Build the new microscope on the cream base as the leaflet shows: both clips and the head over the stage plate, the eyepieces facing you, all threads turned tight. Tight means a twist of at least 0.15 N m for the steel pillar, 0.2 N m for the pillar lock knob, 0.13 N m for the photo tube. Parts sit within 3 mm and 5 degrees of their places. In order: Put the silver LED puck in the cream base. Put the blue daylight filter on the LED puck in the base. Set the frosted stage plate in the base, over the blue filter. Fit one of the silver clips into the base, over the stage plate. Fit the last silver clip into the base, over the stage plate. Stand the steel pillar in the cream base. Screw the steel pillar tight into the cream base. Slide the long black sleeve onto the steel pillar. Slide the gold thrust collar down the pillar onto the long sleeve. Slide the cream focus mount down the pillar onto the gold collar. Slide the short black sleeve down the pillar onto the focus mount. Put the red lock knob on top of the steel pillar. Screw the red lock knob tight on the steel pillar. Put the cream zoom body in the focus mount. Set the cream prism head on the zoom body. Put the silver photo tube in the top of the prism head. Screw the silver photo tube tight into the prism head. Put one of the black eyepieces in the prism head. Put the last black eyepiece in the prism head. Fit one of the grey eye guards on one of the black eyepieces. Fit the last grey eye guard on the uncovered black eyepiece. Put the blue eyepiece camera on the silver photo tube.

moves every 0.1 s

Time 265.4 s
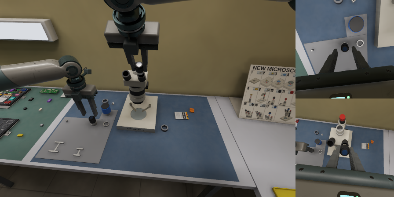C542 R494559354504587550600500491030e576497314 L427628358500600499600500494050e363553302

R500500499 L500498498501500500500
hold
L500499499
R501501500
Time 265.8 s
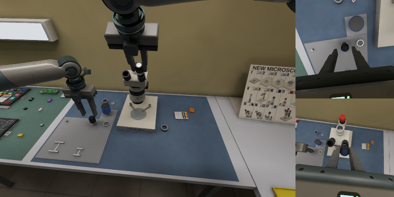C542 R494559354504586550600500491030e576497315 L427628358500600500600500494050e363553302

R501503501
R501505502500500499500
R501506503
R501507503
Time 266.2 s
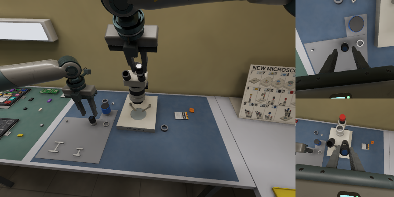C542 R494561355505586550600499491030e575498315 L427628358500600500600500494050e363553302

R501507503
R501506502
hold
hold
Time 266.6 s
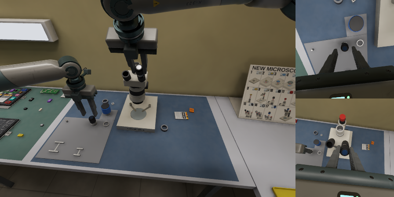C542 R493562356505586550600500491030e575499317 L426628359500600500600500494050e363554303

R502504501499500500500
hold
L501499500
R501502500
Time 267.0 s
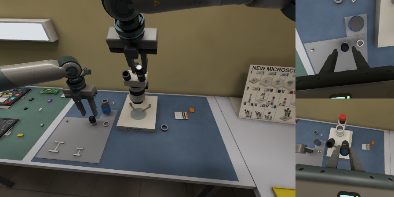C542 R493562356504586550600500491030e575500317 L427628359500600500600500494050e363554303

R501499499
R501498498
R502498498
hold
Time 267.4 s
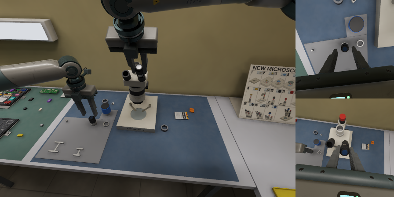C542 R494562355505587550600499491030e575499316 L427628358500600500600500494050e363553302

R503499499
R502501500
R502504502
R501504502
